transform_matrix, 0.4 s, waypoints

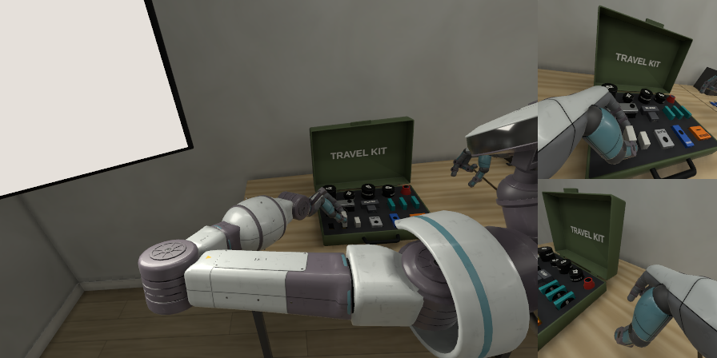R 655 -330 926, -4 44 -90, 99 13 1, 40, tips 22 16 153, 21 99 155, 9 54 93. L 610 178 904, -13 -69 -71, -99 17 1, 17, tips 22 -30 153, 24 -80 155, 9 -56 79. Base. Camera -223 477 1601, 86 -6 -51, -15 -98 -14
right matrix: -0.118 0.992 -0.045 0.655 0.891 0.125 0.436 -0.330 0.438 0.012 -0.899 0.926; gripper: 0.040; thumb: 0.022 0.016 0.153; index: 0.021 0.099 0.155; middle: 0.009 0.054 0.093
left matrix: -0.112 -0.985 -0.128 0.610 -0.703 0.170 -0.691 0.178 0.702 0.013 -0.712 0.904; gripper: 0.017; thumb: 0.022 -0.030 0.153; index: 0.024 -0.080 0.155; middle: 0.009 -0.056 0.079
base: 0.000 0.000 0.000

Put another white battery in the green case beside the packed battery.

right matrix: -0.118 0.992 -0.045 0.656 0.890 0.125 0.438 -0.330 0.441 0.012 -0.898 0.926; index: 0.021 0.100 0.155; middle: 0.009 0.054 0.092
left matrix: -0.093 -0.985 -0.148 0.613 -0.714 0.169 -0.680 0.177 0.694 0.043 -0.718 0.895; gripper: 0.002; thumb: 0.023 -0.038 0.151; index: 0.025 -0.073 0.153; middle: 0.009 -0.055 0.079
